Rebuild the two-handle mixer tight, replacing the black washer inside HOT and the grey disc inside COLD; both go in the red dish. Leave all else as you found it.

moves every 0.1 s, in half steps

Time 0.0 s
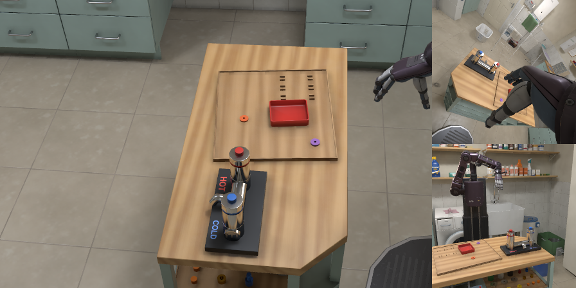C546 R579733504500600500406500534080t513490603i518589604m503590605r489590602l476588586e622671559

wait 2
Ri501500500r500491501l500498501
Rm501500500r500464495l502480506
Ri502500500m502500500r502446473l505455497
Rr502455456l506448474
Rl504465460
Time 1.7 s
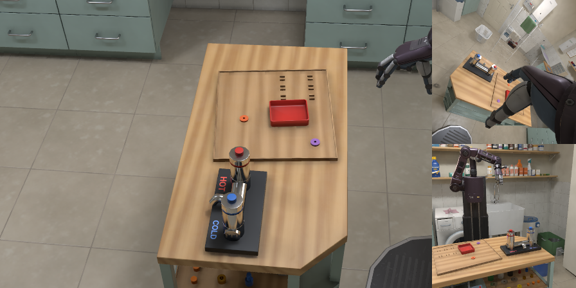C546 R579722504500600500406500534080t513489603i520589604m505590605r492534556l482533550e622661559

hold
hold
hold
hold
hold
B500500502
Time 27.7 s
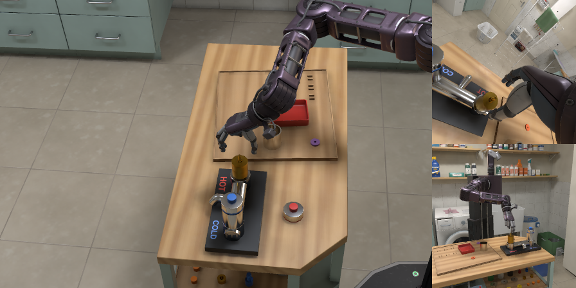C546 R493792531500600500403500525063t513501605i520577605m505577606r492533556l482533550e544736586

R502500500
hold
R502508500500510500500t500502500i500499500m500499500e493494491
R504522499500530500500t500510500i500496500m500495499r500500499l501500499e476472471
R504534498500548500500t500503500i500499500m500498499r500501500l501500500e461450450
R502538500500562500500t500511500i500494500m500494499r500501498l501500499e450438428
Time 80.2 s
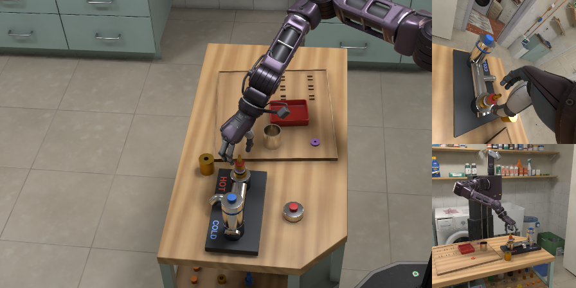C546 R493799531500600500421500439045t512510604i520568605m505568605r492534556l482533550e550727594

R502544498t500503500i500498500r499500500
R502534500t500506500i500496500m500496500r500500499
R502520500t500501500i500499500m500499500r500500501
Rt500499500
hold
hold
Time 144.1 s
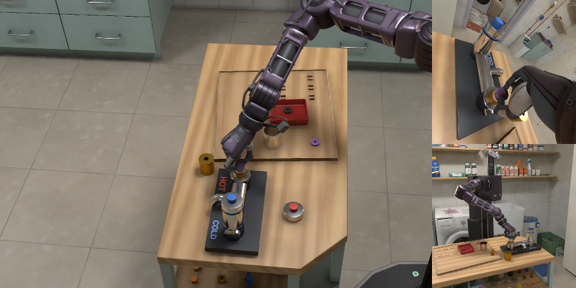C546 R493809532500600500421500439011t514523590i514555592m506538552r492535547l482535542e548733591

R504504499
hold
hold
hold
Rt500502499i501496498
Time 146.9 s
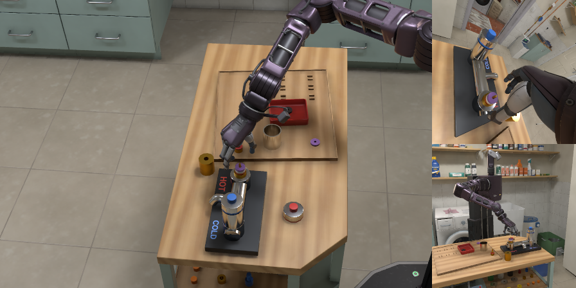C546 R493801532500600500421500439067t514496604i517586605m504565603r492534555l482533550e550730594

Rt498494499i503504500m502525502
hold
hold
Rt500499500m500501500
hold
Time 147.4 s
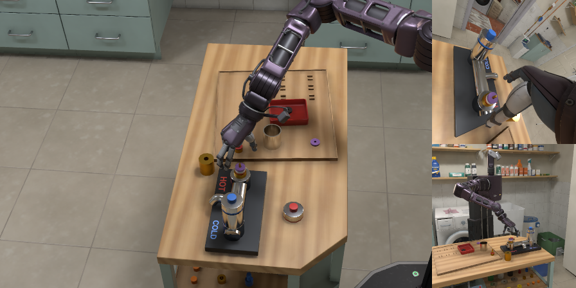C546 R493801532500600500421500439080t512489603i520588605m506590605r492534555l482533550e550730594

hold
R501490506500508500500t500513502i500492501m500492500
R500482518500516500500t500512502i500488501m500488500
R500486534500524500500t500512501i500489500m500488500
R500496550500530500500t500510500m500488500
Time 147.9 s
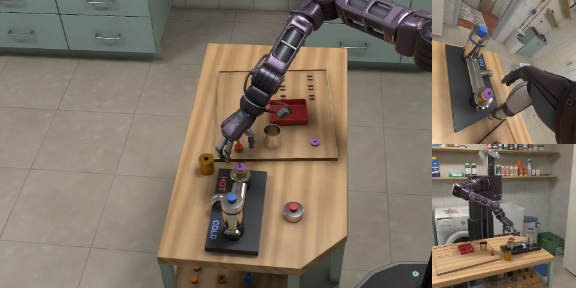C546 R493799536500600500414500449062t513502605i519575606m505578605r492534555l482533550e552729596

R501506570500542500500t500509499i501494499m500488500
R499512585500550500500t500509500i500490500m500489500
R500528593500556500500t500502500i500497500m500499500
R499542591502558500500t500508499i500495499m500497499r500500498l500500498
R500550577502554500500t500500499i500499500m500499500r500501500l501500500
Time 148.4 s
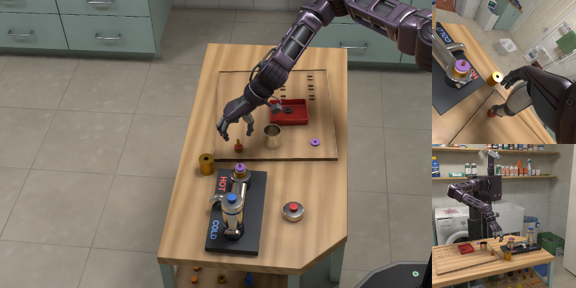C546 R493804556500600500401500486045t513511605i520569605m505569605r492534555l482533550e560731602

R498548561500546500500t500504500i500497500m500495500r500500499
R499540542500536500500t500499500i500500501m500500501r500500501l500500501
R502528528500524500500t500505500i500498500m500499500e493504495
R502514512502512502500t500499500i500499500e493500495
Rt500499500
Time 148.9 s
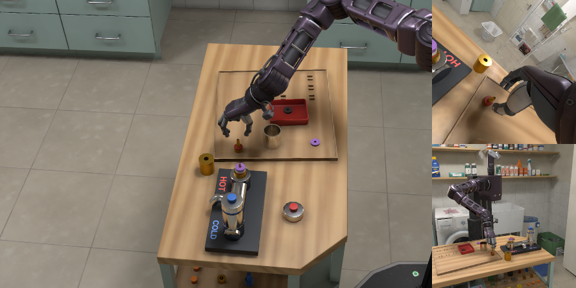C546 R492813566500600500401500514038t513514604i520566605m505566605r492534555l482533550e559733601

Rt500498500
hold
hold
R504516498
R504534498
R504548498
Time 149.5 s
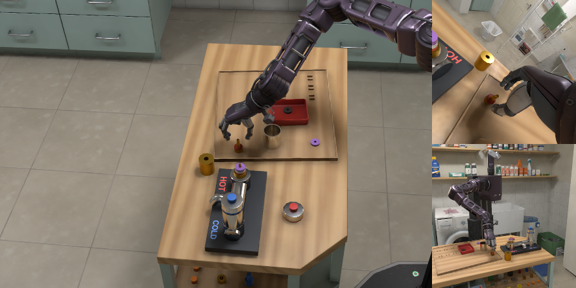C546 R493817566500600500401500513040t513513604i520566606m505565605r492534555l482533550e558734600

R502548498
R502542498
R502532498500500500500
R502520498
hold
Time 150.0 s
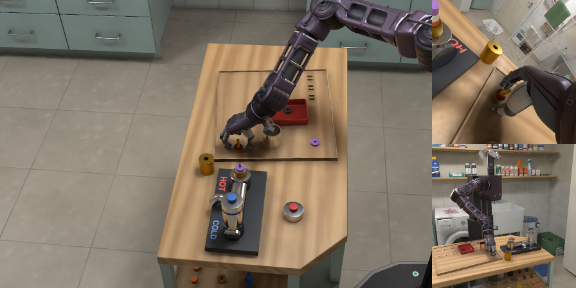C546 R493825566500600500401500514040t513513604i520566606m505565605r492534555l482533550e555738597

hold
hold
Rt500505500i500495500m500495500
hold
Ri500495500m500495500
Rt500504500i500494500m500495500
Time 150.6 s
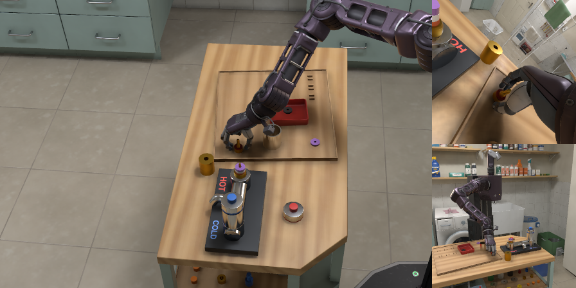C546 R493826566500600500401500514030t513517604i520561606m505560605r492534555l482533550e555738597

Rt500503500i500494500m500495500
Rt500504500i500494500m500495500
Rt500504500i500494500m500495500
Rt500504500i500494500m500495500
Rt500504500i500494500m500495500
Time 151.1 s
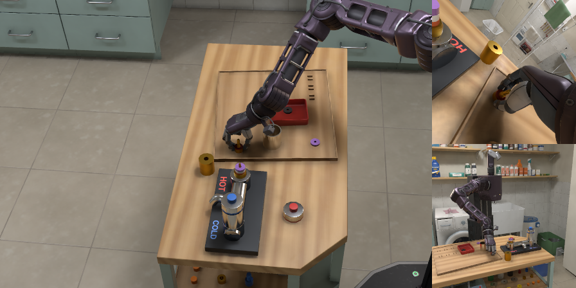C546 R493826566500600500401500514019t513521605i520553606m505553606r492534555l482533550e555738597

Rt500499500i500499499m500495500
Rt500504499i499497499m500499499
Rt501510498i499495498m500498498r500500498l500500499
Rt501513497i499494498m500498498l501500498
Rt501510498i499495499r500500497
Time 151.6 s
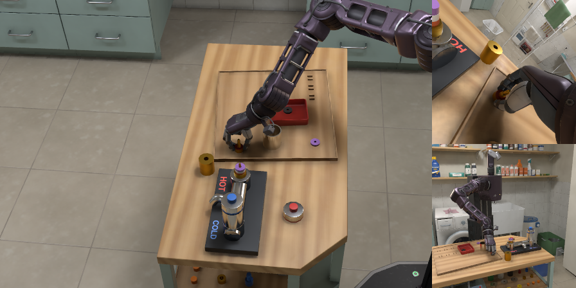C546 R493826566500600500401500514017t513522604i520552606m505552605r492534554l482533549e555738597

R500490498i499494499m500496499l501501498
R502476498500498500500r500500498l501500498
R501460492500492500500r500500498l500500498
R502450482500486500500
R502434467500486500500i499494498r500500498l500500498
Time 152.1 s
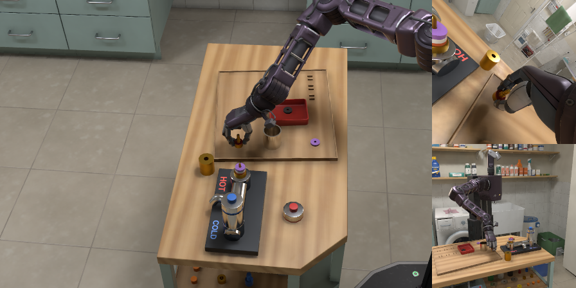C546 R493818564500600500400500507017t512522605i520552606m506552605r492534551l482533546e557736599

R502420453t501511497r500500498
R503414441500482500500t501512497i499493497m499496498r500500498l500501498
R503420431500460500500t502513496i499492497m499495498e498474502
R504436419500440500500t502513497r499501499
R503460409500432500500l500501499
